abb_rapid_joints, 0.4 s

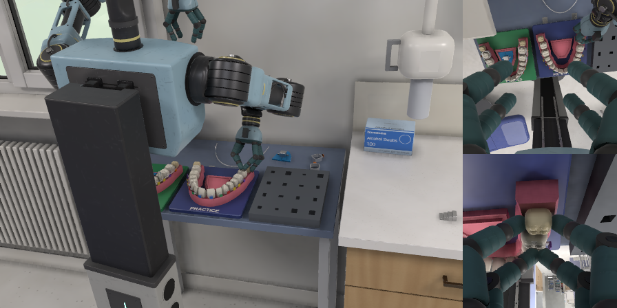R joints 59 17 -88 59 -90 96 -50, 395 -116 65, -57 -4 -82, 5 -100 2, 19, tips 18 -19 130, 19 17 131, -19 5 128, -19 -8 128. L joints 116 25 -86 91 -66 104 -20, 431 62 480, 0 0 -100, 0 -100 0, 50, tips 19 33 131, 19 -33 131, -19 -33 131, -19 33 131. Torso joints 853. Base. Camera -851 -679 913, 78 38 -50, 40 -91 -8
T_ROB_R: MoveAbsJ [59.3,17.1,-87.9,59.1,-90.1,96.1,-49.7], vmax, fine, tool0;
T_ROB_R: g_MoveTo 19.5;
T_ROB_R: Set_thumb [18.4,-19.0,129.9];
T_ROB_R: Set_index [18.6,16.7,130.7];
T_ROB_R: Set_middle [-18.6,4.6,128.0];
T_ROB_R: Set_ring [-18.6,-7.7,128.5];
T_ROB_L: MoveAbsJ [115.7,25.1,-85.6,91.1,-65.8,104.2,-20.0], vmax, fine, tool0;
T_ROB_L: g_MoveTo 49.7;
T_ROB_L: Set_thumb [18.6,33.2,130.7];
T_ROB_L: Set_index [18.6,-32.7,130.9];
T_ROB_L: Set_middle [-18.6,-32.7,130.9];
T_ROB_L: Set_ring [-18.6,32.9,130.9];
Set_torso [853.0];
Set_base [0.0,0.0,0.0];

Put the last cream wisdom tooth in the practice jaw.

T_ROB_R: MoveAbsJ [60.4,19.1,-87.2,62.8,-89.1,97.5,-47.5], vmax, fine, tool0;
T_ROB_R: g_MoveTo 58.2;
T_ROB_R: Set_thumb [18.4,-44.8,131.0];
T_ROB_R: Set_index [18.6,42.5,130.9];
T_ROB_R: Set_middle [-18.6,37.4,131.2];
T_ROB_R: Set_ring [-18.6,-42.8,130.3];
T_ROB_L: MoveAbsJ [115.8,25.1,-85.6,91.1,-65.8,104.2,-20.0], vmax, fine, tool0;
T_ROB_L: g_MoveTo 50.2;
T_ROB_L: Set_thumb [18.6,33.4,130.7];
T_ROB_L: Set_index [18.6,-33.2,131.0];
T_ROB_L: Set_middle [-18.6,-33.2,131.0];
T_ROB_L: Set_ring [-18.6,33.3,131.0];
